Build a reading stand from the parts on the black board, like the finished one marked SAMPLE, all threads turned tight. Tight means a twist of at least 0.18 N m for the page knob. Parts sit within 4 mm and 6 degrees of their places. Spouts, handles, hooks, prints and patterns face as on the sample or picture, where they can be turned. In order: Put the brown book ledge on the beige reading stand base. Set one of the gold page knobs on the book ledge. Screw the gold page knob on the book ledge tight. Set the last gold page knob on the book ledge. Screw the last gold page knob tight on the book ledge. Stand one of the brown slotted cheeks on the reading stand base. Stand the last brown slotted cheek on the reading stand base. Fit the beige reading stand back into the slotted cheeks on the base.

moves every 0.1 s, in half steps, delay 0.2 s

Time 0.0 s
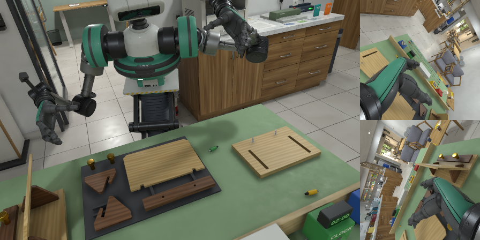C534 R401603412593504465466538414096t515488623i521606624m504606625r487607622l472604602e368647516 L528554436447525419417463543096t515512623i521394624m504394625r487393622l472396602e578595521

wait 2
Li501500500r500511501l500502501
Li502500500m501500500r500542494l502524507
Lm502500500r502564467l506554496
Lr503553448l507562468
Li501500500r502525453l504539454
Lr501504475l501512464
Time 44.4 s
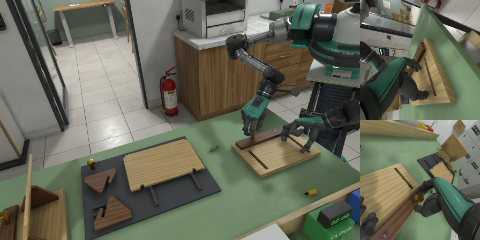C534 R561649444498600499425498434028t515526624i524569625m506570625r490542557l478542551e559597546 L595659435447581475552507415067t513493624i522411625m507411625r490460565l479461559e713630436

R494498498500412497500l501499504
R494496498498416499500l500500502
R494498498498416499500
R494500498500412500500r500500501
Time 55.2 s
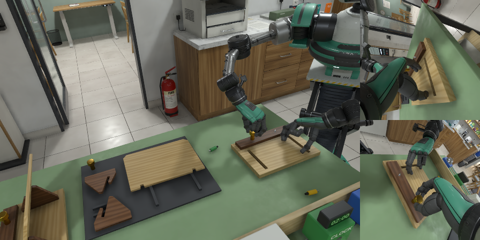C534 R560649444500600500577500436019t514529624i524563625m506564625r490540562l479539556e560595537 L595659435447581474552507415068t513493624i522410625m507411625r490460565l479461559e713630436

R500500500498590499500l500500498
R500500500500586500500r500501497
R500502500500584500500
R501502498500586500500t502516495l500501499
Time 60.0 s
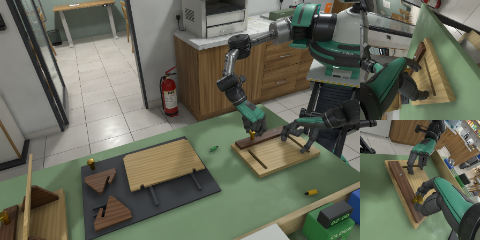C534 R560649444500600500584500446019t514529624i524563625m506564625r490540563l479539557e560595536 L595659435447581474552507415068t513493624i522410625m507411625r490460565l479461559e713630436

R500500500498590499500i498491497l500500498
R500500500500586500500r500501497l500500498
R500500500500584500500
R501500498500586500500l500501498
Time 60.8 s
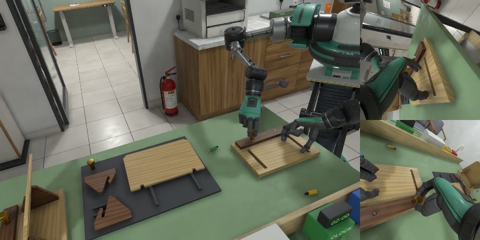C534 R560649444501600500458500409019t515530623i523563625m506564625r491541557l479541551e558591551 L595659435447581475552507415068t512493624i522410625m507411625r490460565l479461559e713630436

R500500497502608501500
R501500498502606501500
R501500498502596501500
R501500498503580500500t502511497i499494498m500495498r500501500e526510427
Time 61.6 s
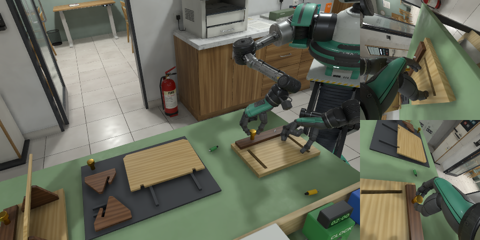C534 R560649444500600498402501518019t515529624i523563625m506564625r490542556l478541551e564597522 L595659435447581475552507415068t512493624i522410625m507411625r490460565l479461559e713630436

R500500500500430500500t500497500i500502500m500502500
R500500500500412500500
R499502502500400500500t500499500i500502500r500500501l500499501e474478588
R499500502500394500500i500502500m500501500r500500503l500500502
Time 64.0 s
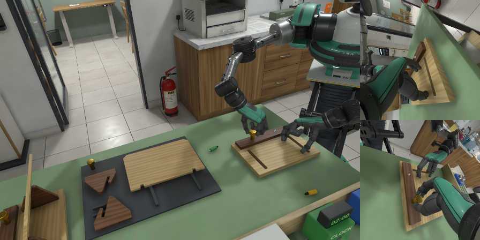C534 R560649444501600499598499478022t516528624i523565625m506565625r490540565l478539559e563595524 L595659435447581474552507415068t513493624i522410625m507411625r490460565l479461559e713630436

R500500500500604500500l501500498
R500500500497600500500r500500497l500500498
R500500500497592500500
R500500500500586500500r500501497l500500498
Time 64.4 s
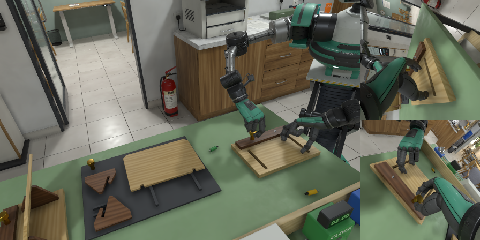C534 R560649444500600501558500419019t515530624i523564625m506565624r490540561l479540555e558593543 L595659435447581474552507415068t513494624i522410625m507411625r490460565l479461559e713630436

R501500498501584498500
R501500498500584500500r500501498l500501498
R501500498500590500500
R501500498500598500500
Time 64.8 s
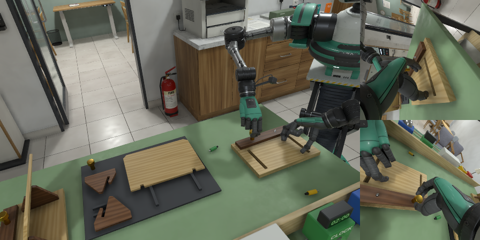C534 R560649444500600500505500400019t515530624i524564625m506565624r490540559l479540553e558590552 L595659435447581474552507415068t513494624i522410625m507411625r490460565l479461559e713630436

R500500497500604500500r499501499l500501499
R500500497500608500500e506514429
R498500499503610500500
R498500499503610500500t503516495r500502499
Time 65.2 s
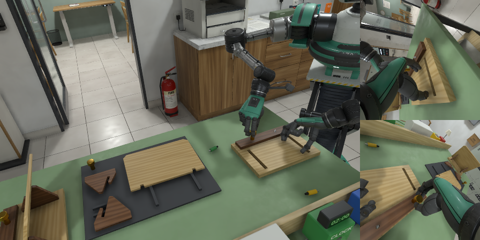C534 R560649444501600499442500419019t515530624i524564625m506565624r490541557l478541552e558592547 L595659435447581474552507415068t513494624i522410625m507411625r490460565l479461559e713630436

R498500499503602500500
R498498499503590500500e527512420
R500498500503570500500t501508498i499496499m500496499r500499500
R500498500503548500500t499500500i500501500m500501500
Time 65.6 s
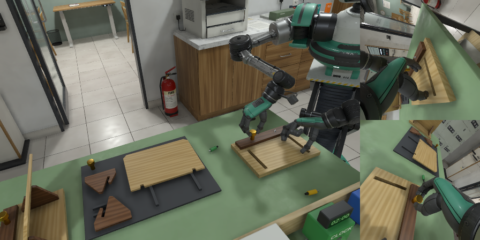C534 R560649444501600498400501492019t515530624i524564625m506565624r490543556l478541551e562596529 L595659435447581474552507415068t513494624i522410625m507411625r490460565l479461559e713630436

R500500500503526500500t500499500
R500500500503510500500t500499500i500502500m500502500
Rt501498500i500502500m500502500
R500500500i500502500
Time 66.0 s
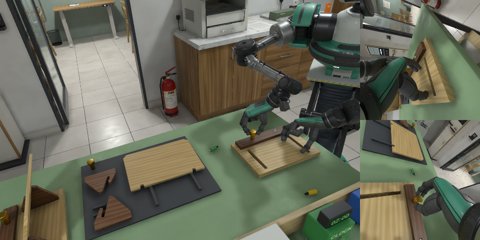C534 R560649443500600499404501529022t515529624i524566625m506566625r490542556l478541551e565598520 L595659435447581474552507415068t513494624i522410625m507411625r490460565l479461559e713630436

R500500500500500500500t500498500
Rt500498500r500499502l500499501
R500500500500496500500t500498500i500501500m500501500r500499503l500499503
R500502500500476500500r500499507l501497504
R497502500500452500500r500499506l501499505
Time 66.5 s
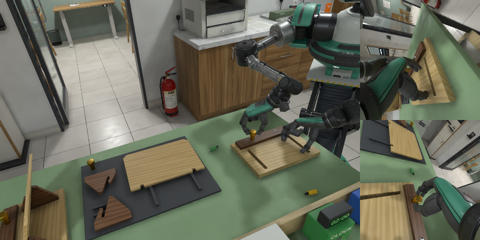C534 R560649444500600499405500530027t515526624i524568625m506568625r490542556l478541551e565598519 L595659435447581474552507415068t513494624i522410625m507411625r490460565l479461559e713630436

R497500500500428500500t500499500
R499500502500412500500r500499503l501500503e471478576
R499502502500400500500r500500502l500500502
R499500502500394497500r500500502l500500502
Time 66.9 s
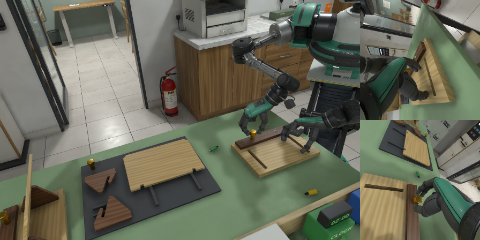C534 R560649444500600499400500498029t515525624i524569625m506569625r490540563l479539556e562597527 L595659435447581474552507415068t513494624i522410625m507411625r490460565l479461559e713630436

R499500502500392497500
R498500499498394499500r500500501l500500501e492480573
R498500499497400500500
R497500500498408499500e498482530
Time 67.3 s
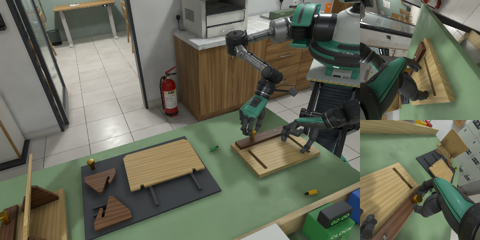C534 R560649444501600500429501430029t515525624i524569625m506569625r490540566l478539559e558593545 L595659435447581474552507415068t513494624i522410625m507411625r490460565l479461559e713630436

R496500499498412499500
R495498496498416499500
R497500497498416499500
R498500499498412499500
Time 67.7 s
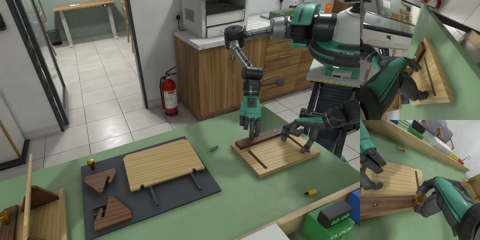C534 R560649444500600500490500400029t515525624i524569625m506569625r490540566l478539559e558589552 L595659435447581474552507415068t513494624i522410625m507411625r490460565l479461559e713630436

R498502499498408499500
R500500497500402500500
R500500497500396500500t500501500i500499500m501499500e515510407
R500500497500402500500t500504500i500496500m500496500
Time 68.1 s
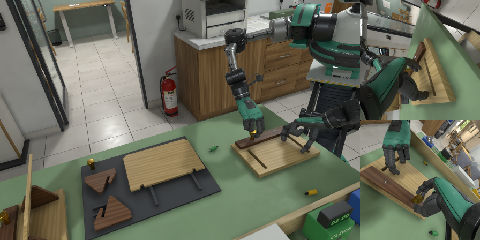C534 R560649444500600500551499414029t515525624i524569625m506569625r490540566l478539559e558592545 L595659435447581474552507415068t513494624i522410625m507411625r490460565l479461559e713630436

R500500497500414500500
R498500499502436501500t500504500i500496500m500496500
R498500499502458501500t500499500i500499500m500499500
R498500499502494501500t500505498i500498499m500498499r500500499
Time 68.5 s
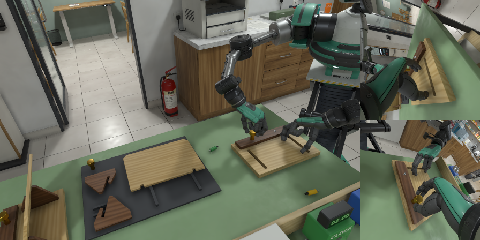C534 R560649444501600499594499467024t515527624i524566625m506566625r490540566l478539559e562594526 L595659435447581474552507415068t513494624i522410625m507411625r490460565l479461559e713630436

R500502500502532501500t501512497i499495499m500495498r500500497l501500498
R499502502502564501500t501516495i499493498m500494497e474496573
R499500502500586500500t501514497m500494498r500500497l501501497
R499500502500598500500t502515496i499493498m500493498r500500497
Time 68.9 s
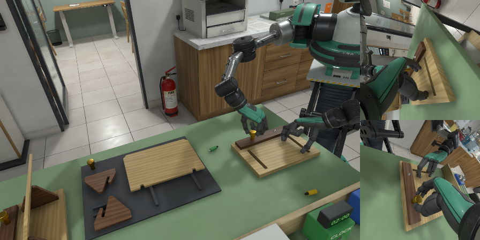C534 R560649443500600499596500474021t515529624i524564625m506564625r490540565l478539559e563594524 L595659435447581474552507415068t513493624i522410625m507411625r490460565l479461559e713630436

R499500502498604499500r500500497l501500498
R500500500498600499500m500492497r500500497l500500498e490476579
R500500500498592499500r500500497l500500498
R500500500499586502500
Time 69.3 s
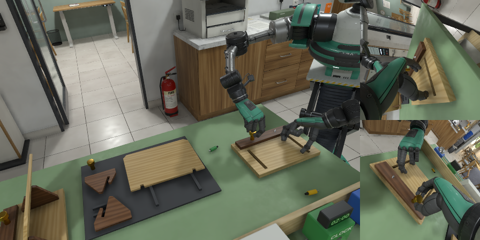C534 R560649444500600500559500419019t514530624i524564625m506565625r490540561l479540556e558593543 L595659435447581474552507415068t513494624i522410625m507411625r490460565l479461559e713630436

R501502498500582500500t503514496r500501497l500501498
R501502498500582500500
R501502498500586500500
R500502497500594500500r499501499l500501498
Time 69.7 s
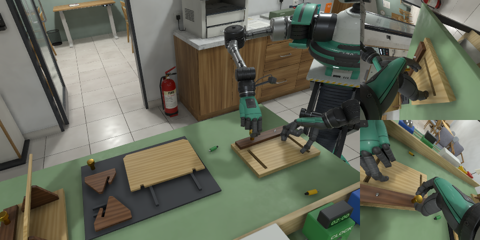C534 R560649444501600500499500400019t514530624i524564625m507564625r490540559l479540553e558589552 L595659435447581474552507415068t513493624i522410625m507411625r490460565l479461559e713630436

R500500497500600500500
R500500497502604501500
R500500497502608501500t503515495m499493497r500502499
R500500497502610501500e517516407
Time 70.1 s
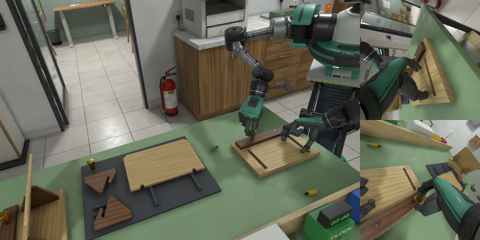C534 R560649444501600499444500417019t515530624i524564625m507564625r490541557l478541552e558590547 L595659435447581474552507415068t513494624i522410625m507411625r490460565l479461559e713630436

R500500497502604501500
R500500497503592500500
R500500500503574500500t502508498i499496499m500496499
R500500500503552500500t500501500i500499500m500499500
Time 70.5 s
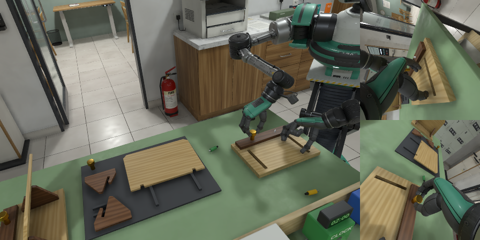C534 R560649444500600498401500489019t515530624i524564625m506564624r490543556l478542551e561594530 L595659435447581474552507415068t513494624i522410625m507411625r490460565l479461559e713630436

R500500500503520500500t500499500i500501500m500501500
R500500500500482500500t500499500i500502500m500502500e494490510
R500500500500448500500t500498500i500502500m500502500
R499500502500424500500i500502500m500502500
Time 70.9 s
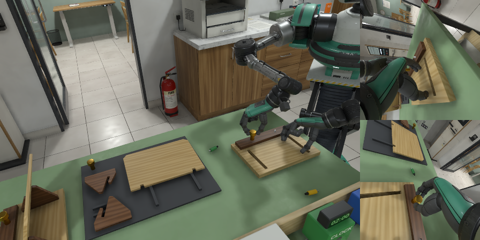C534 R560649444500600499403500526022t515528624i524565625m506565625r490543556l478542551e565597520 L595659435447581474552507415068t513494624i522410625m507411625r490460565l479461559e713630436

R499502502501408498500t500498500
R499502502500398500500i500502500r500499502l500499501e477480588
R500500500500392500500t500498500m500501500r500498506l501498505
R500500500498392499500m501502500r500499504l500499504
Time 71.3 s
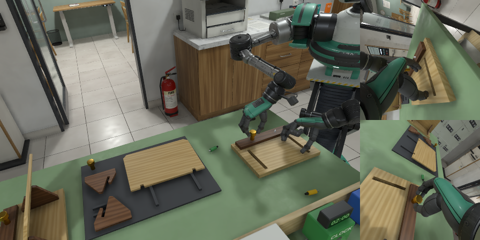C534 R560649444501600500403500476026t515527624i524567625m506567625r490543556l478542551e560594532 L595659435447581474552507415068t513494624i522410625m507411625r490460565l479461559e713630436

R499500502498396499500r500497504l501498504
R497500500498402499500r500498504l500499504e498482546
R497500500498408499500l501499504
R496500499498412499500l500501503
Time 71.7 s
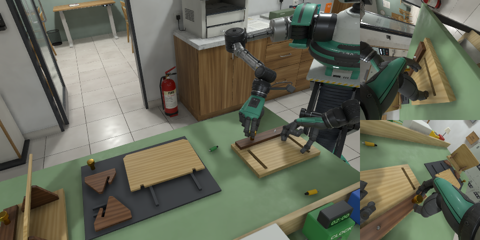C534 R560649444500600500447500415029t515525624i524569625m506569625r490541561l478540555e558591549 L595659435447581474552507415068t513494624i522410625m507411625r490460565l479461559e713630436

R496500499498416499500r500500502l501500502
R497500497498416499500l500500501
R498500499498414499500r500501501
R500500497500410500500r500501501e504512443
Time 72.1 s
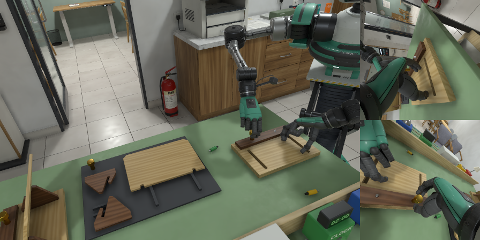C534 R560649444500600500510500400029t515525624i524569625m507569625r490539564l479539559e558589551 L595659435447581474552507415068t513494624i522410625m507411625r490460565l479461559e713630436

R500500497500402500500
R498498496500398500500t500501500i500498500m500498500
R498502499500404500500t500504500i500495500m500496500
R498500499500418500500
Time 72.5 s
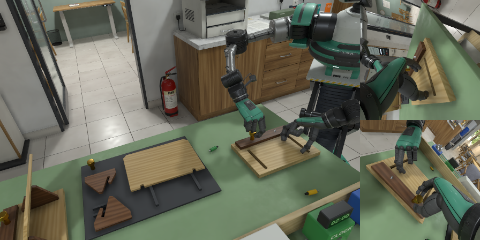C534 R560649444500600500569500427029t515525624i524569625m507569625r490540566l478539560e559592540 L595659435447581474552507415068t513494624i522410625m507411625r490460565l479461559e713629436

R500500500500440500500i500496500m500496500e521494433
R498500499502464501500t500503500i499500500m500497500
R498500499502502501500i499498500m500499500
R498502499502538501500t501510497i499495498m499497498r500500497l501501498
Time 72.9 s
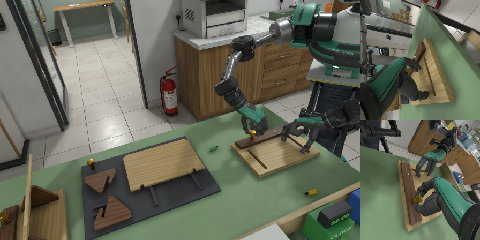C534 R560649444501600499598499478023t515527624i524565625m507566625r490540566l478539560e563593522 L595659435447581474552507415068t513494624i522410625m507411625r490460565l479461559e713630436

R499502502500570500500t501517495i499491497m499494497
R499502502500588500500t502514496i499493498r500500497l501500497e473494596
R499500502500600500500t502514496i499492498m500494498r500500497l501500497
R500500500500604500500t503515496m500493498r500500497
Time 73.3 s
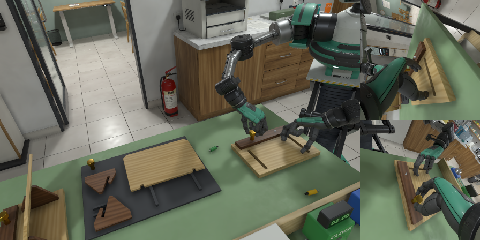C534 R560649444500600500591500458020t515529624i524564625m506565624r490540564l479540558e561593529 L595659435447581474552507415068t513494624i522410625m507411625r490460565l479461559e713630436

R500500500498598499500t503516495i498490497m500492497r500500497l500500498
R500500500497588500500r500500497l500500498
R500500500497584500500e498480536
R500500500500582500500r500501497l500501498
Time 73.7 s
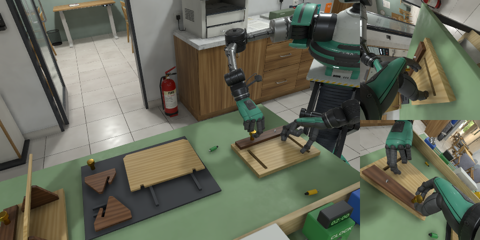C534 R560649444500600500540500408019t514530624i524564625m506564624r490540561l479540555e558591547 L595659435447581474552507415068t513494624i522410625m507411625r490460565l479461559e713630436

R501502498501580498500
R501500498500586500500
R501500498500594500500r499501499l500501498
R500500497500600500500
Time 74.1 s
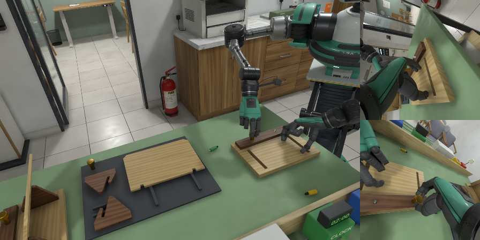C534 R560649444501600500482500402019t514530624i524564625m506564624r490541558l479540553e558588552 L595659435447581474552507415068t513493624i522410625m507411625r490460565l479461559e713629436

R500500497500604500500
R500500497502608501500r500501499e511514414
R500500497503610500500
R500500497503602500500
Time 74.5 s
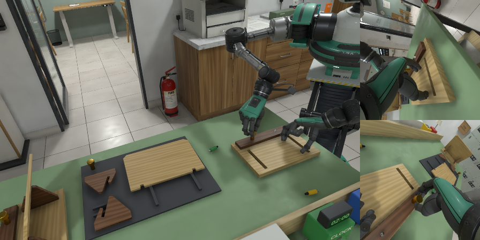C534 R560649444501600499422500437019t514530624i524564625m506564624r490542557l478541551e558591543 L595659435447581474552507415068t513494624i522410625m507411625r490460565l479461559e713629436

R498500499503590500500
R500500500503572500500t502508498i499495499m500496499e524508436
R500500500503550500500t500501500i500501500m500501500
R500500500503530500500t500499500
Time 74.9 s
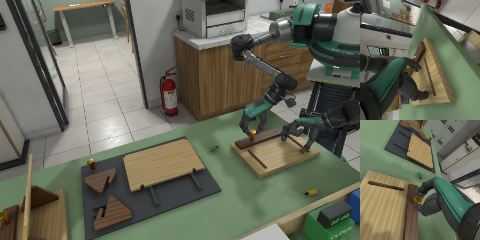C534 R560649444500600499400500498019t514530624i524563625m506564624r490542556l478541551e562594525 L595659435447581474552507415068t513494624i522410625m507411625r490460565l479461559e713630436

Rt500499500i500502500m500502500
Rt501498500i500502500m500502500
Rt501498500i500502500m500502500
R500500500500500500500m500501500
